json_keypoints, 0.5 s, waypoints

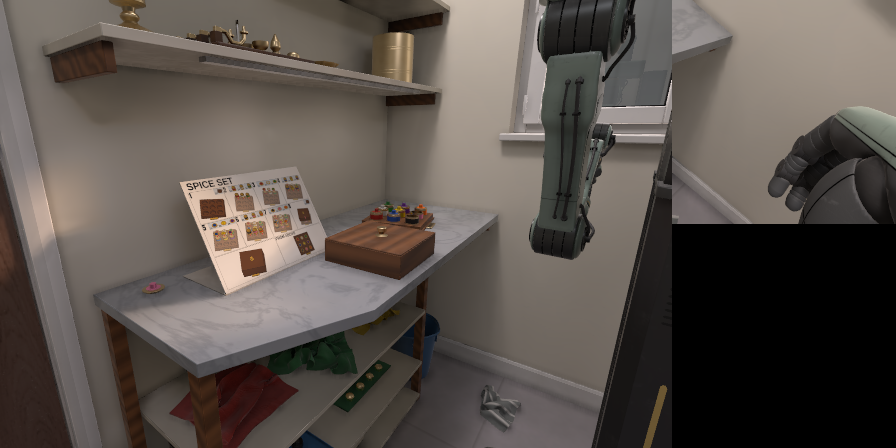R 107 -493 138, 0 0 -100, 14 -99 0, 33, tips 19 30 148, 31 82 150, 8 82 150, -14 48 80. Base. Camera -32 801 402, 62 -74 -27, -77 -64 0
{"arm": {"points": [106.8, -493.9, 258.2, 103.0, -467.3, 138.3, 110.4, -519.4, 138.1], "thumb": [19.3, 30.1, 148.3], "index": [31.1, 82.0, 149.9], "middle": [8.3, 81.6, 150.1], "ring": [-13.7, 48.2, 79.8]}, "base": [0.0, 0.0, 0.000]}

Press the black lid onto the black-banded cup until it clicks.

{"arm": {"points": [105.9, -492.9, 258.1, 102.5, -466.2, 138.2, 109.3, -518.5, 138.0], "thumb": [19.9, 29.9, 148.5], "index": [31.1, 82.4, 150.5], "middle": [8.3, 81.8, 150.2], "ring": [-13.7, 48.2, 80.0]}, "base": [61.9, 7.7, 0.255]}
